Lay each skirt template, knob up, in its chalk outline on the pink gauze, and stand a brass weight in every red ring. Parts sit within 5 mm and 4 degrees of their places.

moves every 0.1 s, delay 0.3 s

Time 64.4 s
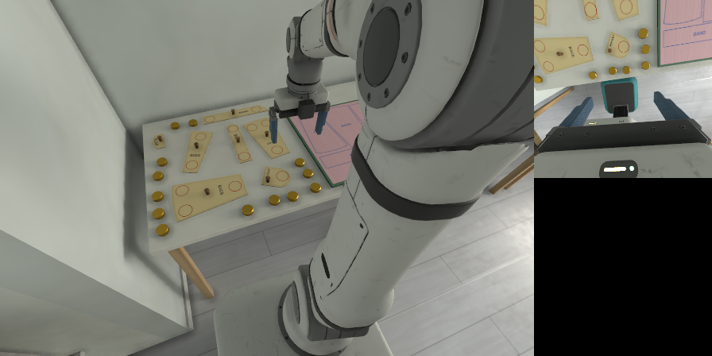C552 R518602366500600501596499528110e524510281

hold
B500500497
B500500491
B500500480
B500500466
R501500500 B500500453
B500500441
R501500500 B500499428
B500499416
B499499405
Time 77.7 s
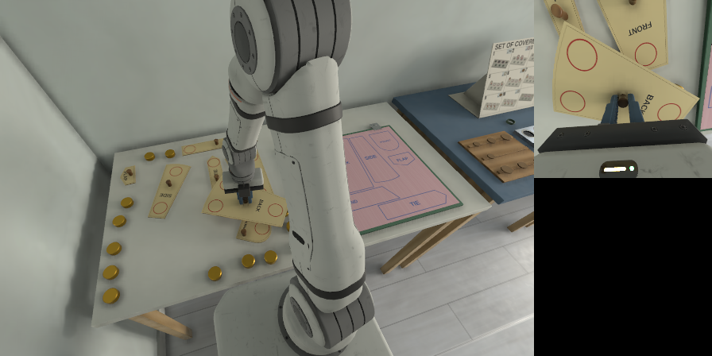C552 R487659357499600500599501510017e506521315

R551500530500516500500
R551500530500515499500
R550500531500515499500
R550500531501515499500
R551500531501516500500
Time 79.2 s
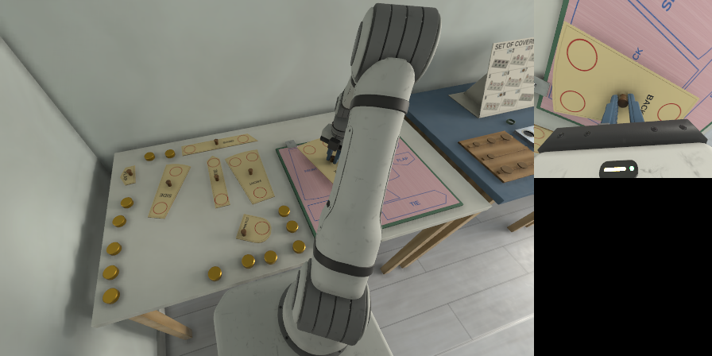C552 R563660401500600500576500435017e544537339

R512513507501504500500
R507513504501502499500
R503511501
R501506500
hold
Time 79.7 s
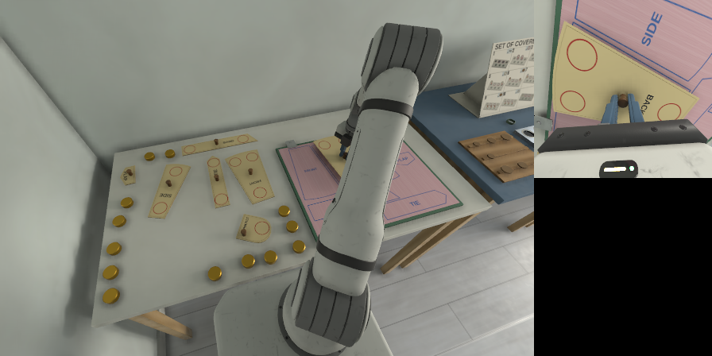C552 R573665407500600500568500427017e550544344

R499500500
hold
R500500500
hold
R500501500
R499504500
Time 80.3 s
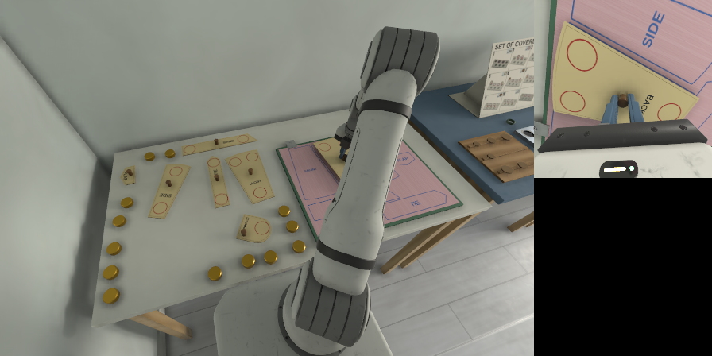C552 R573667408500600500568500427017e550545345

R499507501
R499508500
R500506500
R500504500
R500502500500500500513
hold
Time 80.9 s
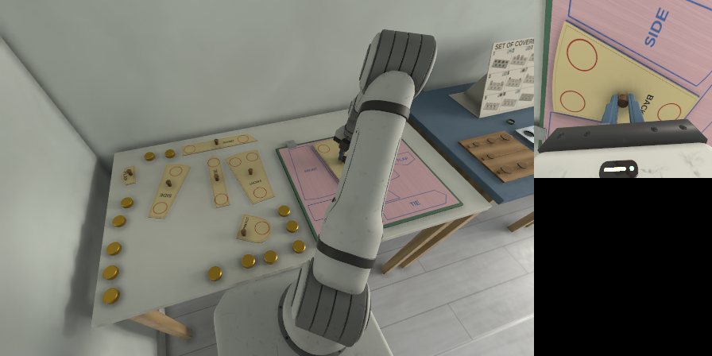C552 R573670408500600500568500427017e551547346

hold
hold
hold
hold
hold
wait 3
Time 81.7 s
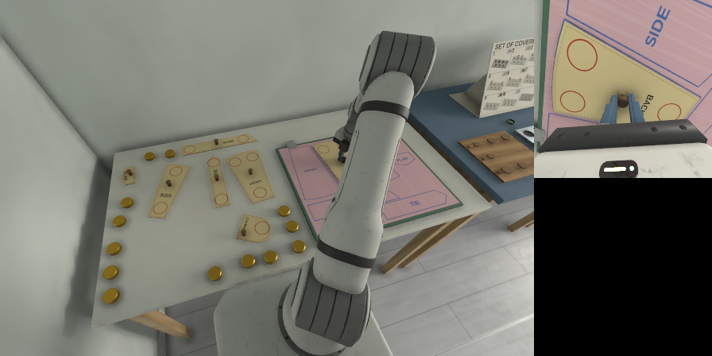C552 R573670408500600500568500427028e551547346

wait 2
R500494500
R500487500
R497480500
R493479499500501500510
R483482498500503500500
R473487496500505500500
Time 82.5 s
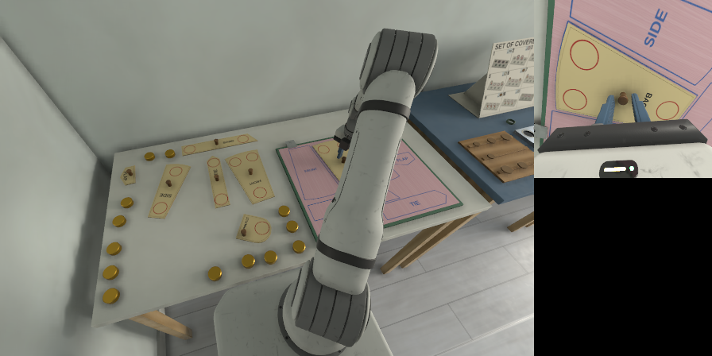C552 R572666408500600500568500427030e550545345

R461493494500507500500
R452497493500508500500
R446500492500509500500
R443500491500509500500
R442500491499509501500
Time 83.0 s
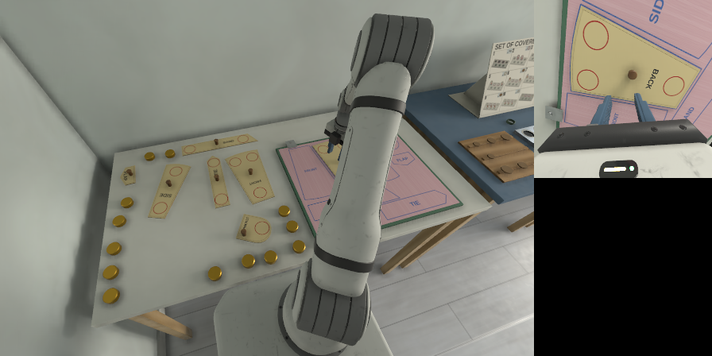C552 R557661406501600501561500421040e541538341

R442499491500510501500
R442500491500510501500
R442499491500510500500
R442499492500509500500
R442500491499509500500
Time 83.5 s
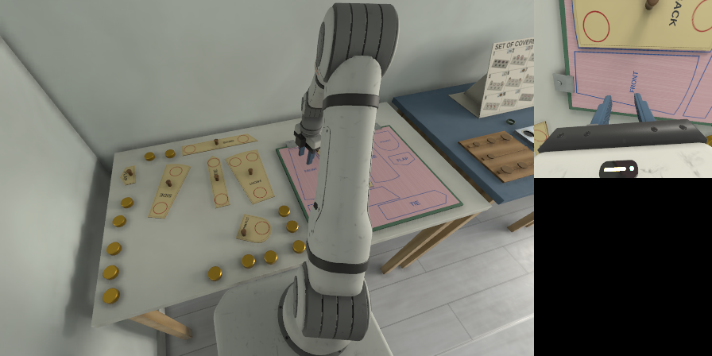C552 R528661401500600500547500412040e526535339

R442500491499510501500
R443500491500510501500
R449502492500509501500
R457505493500507500500
R469507496500505500500
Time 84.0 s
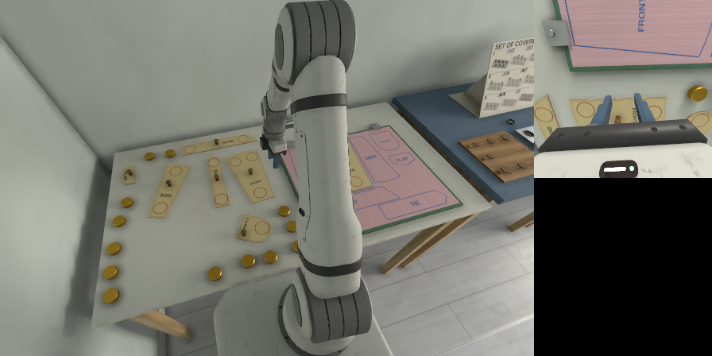C552 R499661397501600500531500405040e511534337

R478506497500503501500
R488504498500502501500
R494502499
hold
R499500500
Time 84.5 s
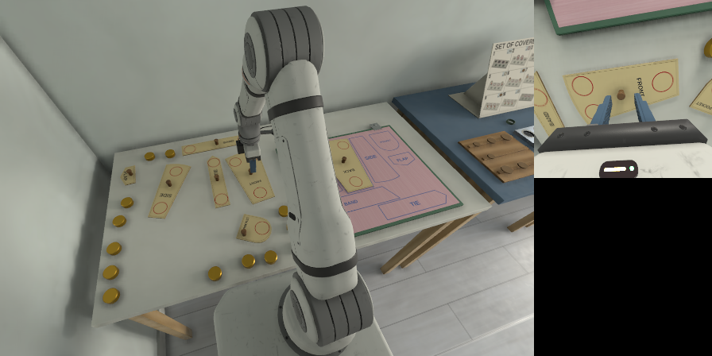C552 R484663395500600500523500403040e503536337

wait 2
R500508501
R499516502
R499521502
R499519501500500500488
R500514500
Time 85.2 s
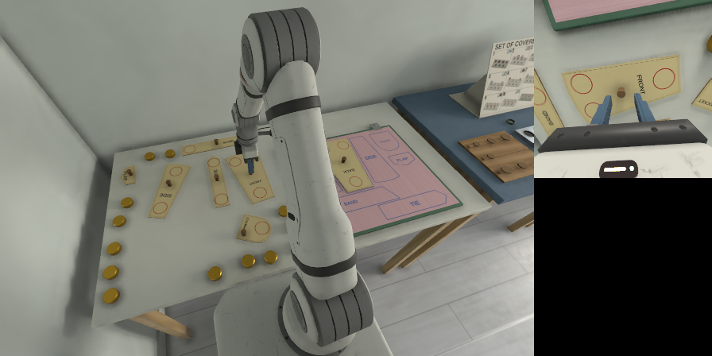C551 R483665395500600500523500403040e502538339

R500508500
R500503500
hold
R500500500500500500486
R500500500
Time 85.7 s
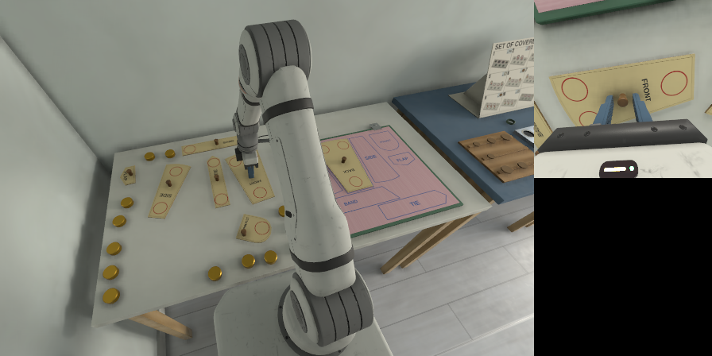C552 R483673396500600500523500403028e501542342

hold
hold
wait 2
R500494500
R500488500
R500479500
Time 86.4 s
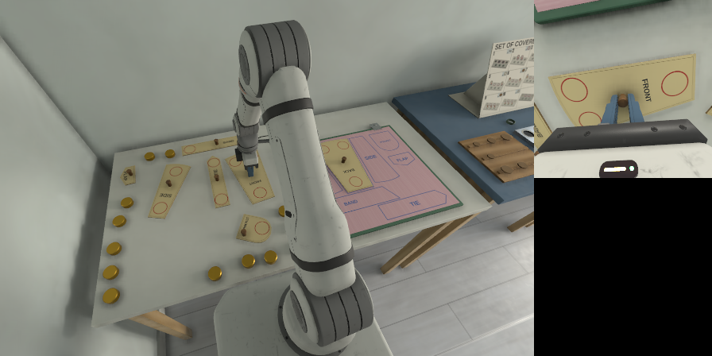C552 R483673396500600500523500403017e501542342

R501474500
R502475500500497500500
R505480500500493500500
R508487500500488500500
R510491501500485500500
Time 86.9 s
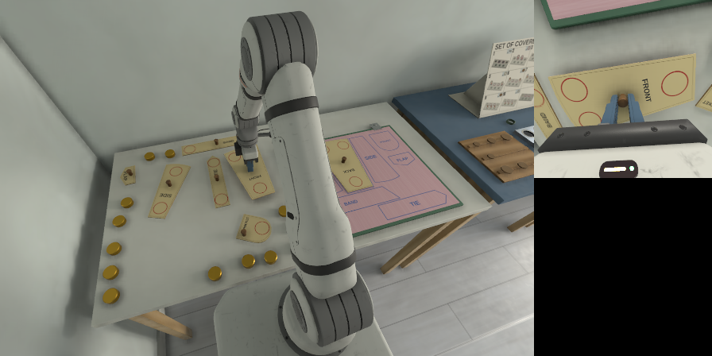C552 R483663396500600500524500403017e503537337

R512495501500482500500
R513498501500480500500
R514500500500479500500
R515500500500479500500
R515499500500479500500
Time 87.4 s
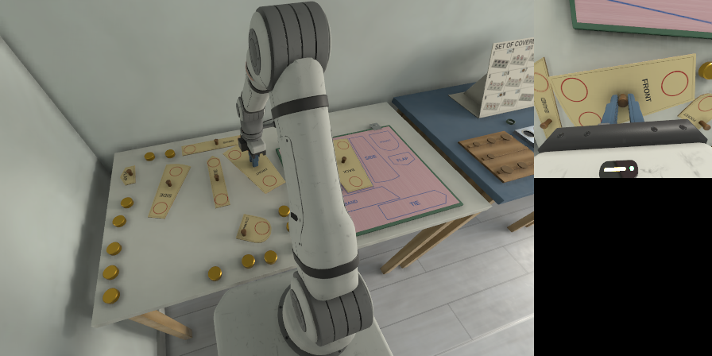C552 R488659396500600500549500413017e506534335

R514499500500479500500
R514500500500479500500
R514500500500480500500
R514499501500480500500
R514499501500479500500
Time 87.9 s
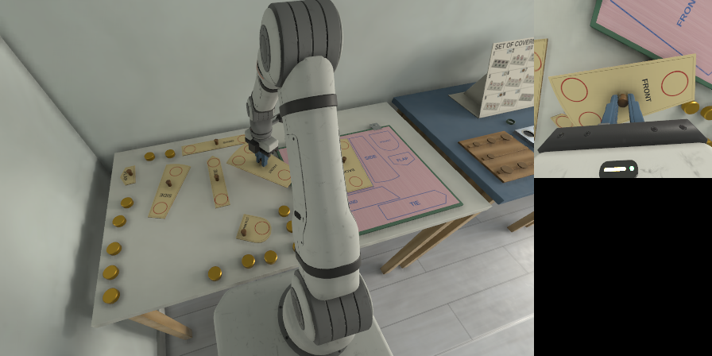C552 R496659396500600500578500437017e510533335

R514499500500479500500
R514500500500479500500
R515500500500479500500
R515500500500479500500
R514499501500479500500
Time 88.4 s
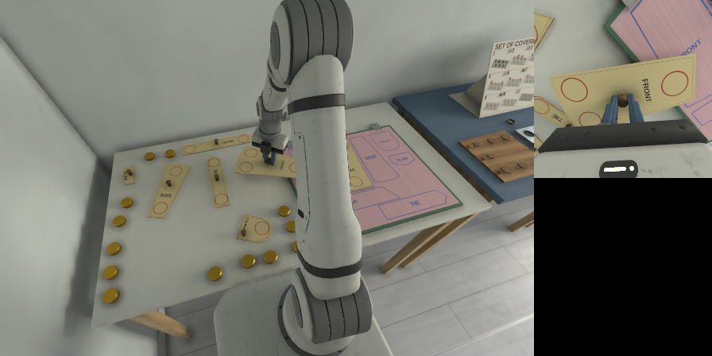C552 R503659396500600500595500469017e513533335

R514499501500479500500
R514500500500479500500
R514500500500479500500
R514499500500479500500
R514499501500479500500
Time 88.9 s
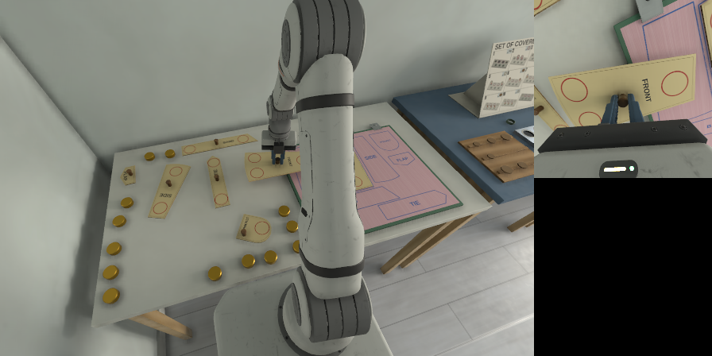C552 R510659396500600500600500506017e517532336

R514500500500479500500
R514500500500479500500
R514500500500479500500
R515499500500480500500
R515499500500480500500
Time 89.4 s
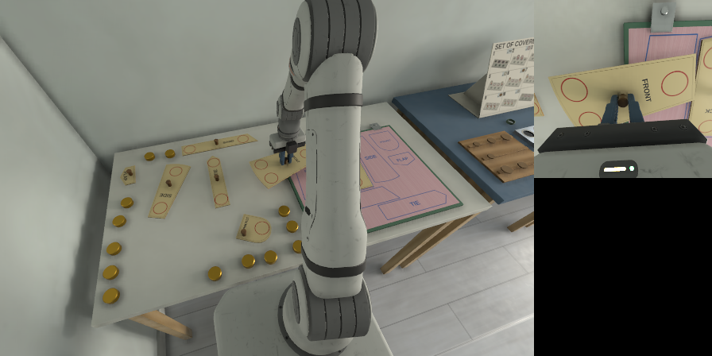C552 R517659396500600500591500542017e521532336

R514499500500479500500
R514500501500479500500
R514500501500479500500
R514500500500479500500
R514499500500479500500
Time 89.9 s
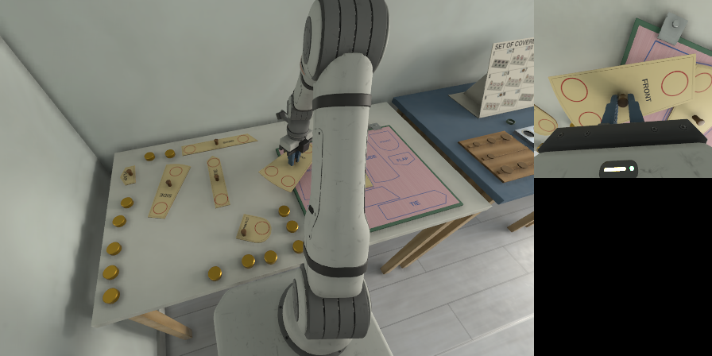C552 R524659397500600500570500571017e524532336

R514499500500479500500
R514500501500479500500
R514500500500479500500
R514500500501479500500
R515499500501479500500
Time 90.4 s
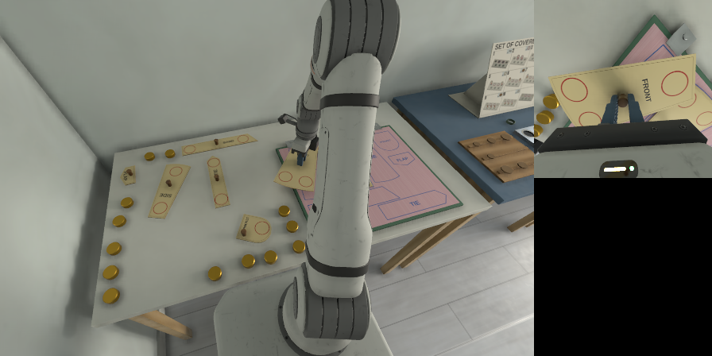C552 R531659397500600500539500592017e528532336

R514500500500480500500
R513501501500481500500
R511503500500484500500
R508506500500488500500
R506510500500491500500
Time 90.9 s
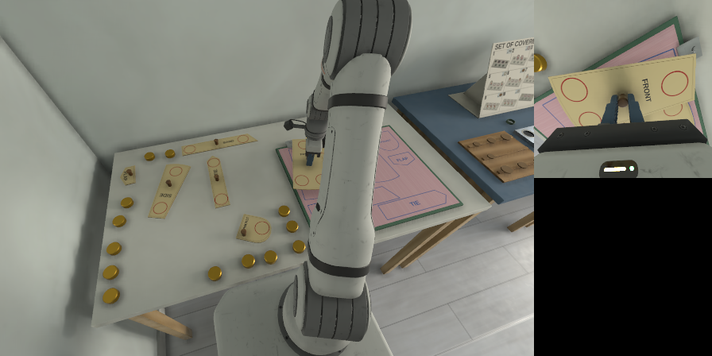C552 R538660397500600500504500600017e532533336

R504513500500494500500
R502514499
R501510499500499500500
R500506500
hold
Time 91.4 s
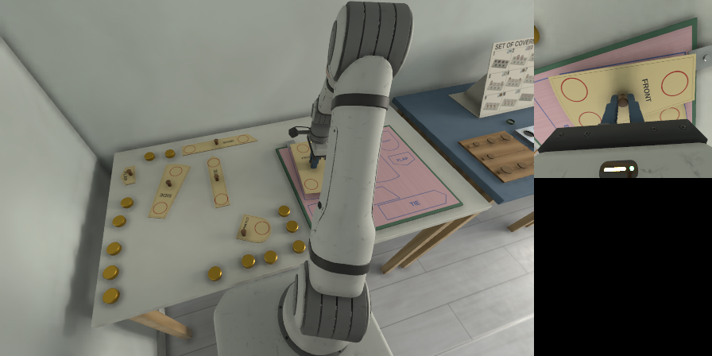C552 R541665397500600500489500599017e533535339

hold
hold
R501503500
R502507501
R503510501
R502509501
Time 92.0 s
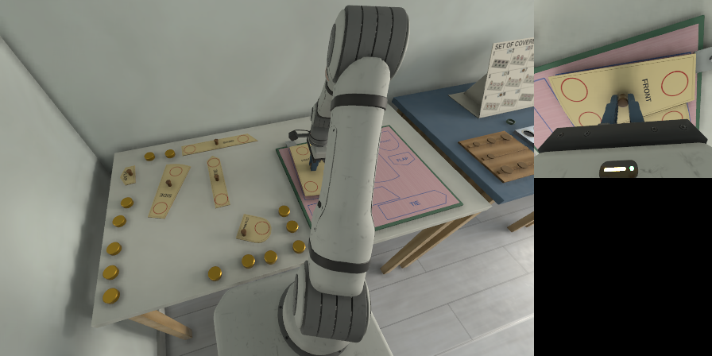C552 R541666397500600500489500599017e534536340

R500506500
R500504500500500500513
hold
R500502499
hold
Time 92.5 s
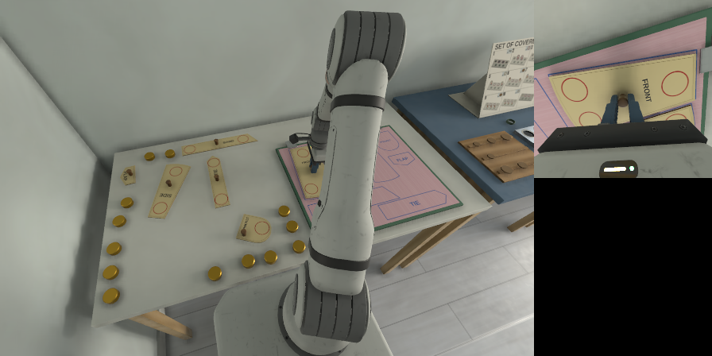C552 R542670398500600500489500599017e534539343

hold
hold
R500493500
R500486500
R497480500
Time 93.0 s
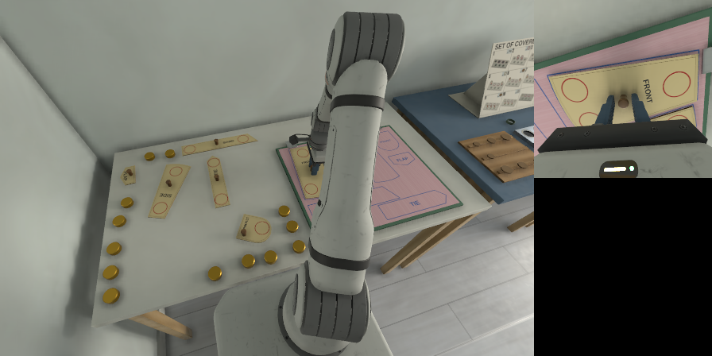C552 R542671397500600500489500599030e534539343

R493479499500500500510
R484482499
R474487497
R462493495
R453497494500501500500
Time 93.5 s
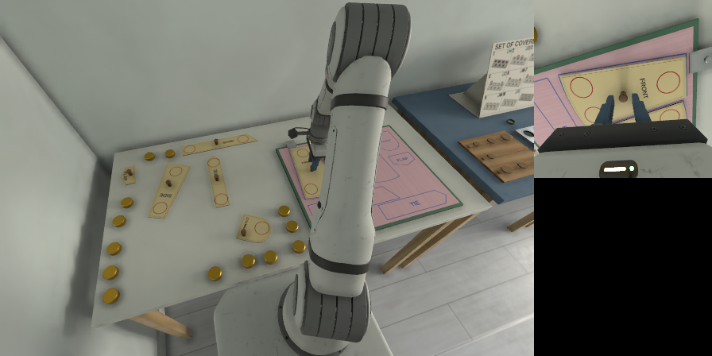C552 R539662397500600500489500599040e532534338

R447500494
R445500493
R444500493
R444500493500501500500
R443500493
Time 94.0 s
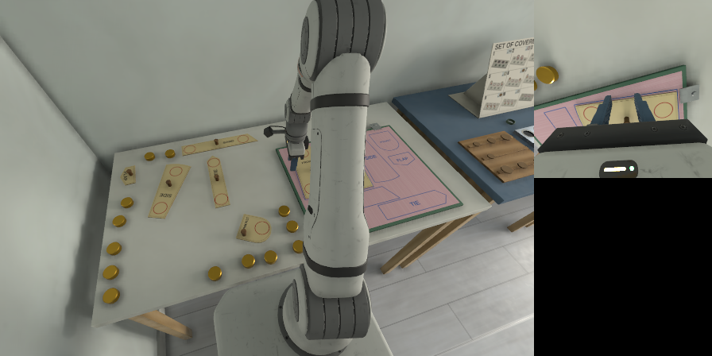C552 R516661394500600500490500599040e520532335

R443500493
R444500493500501501500
R444500493
R444500493
R444500493
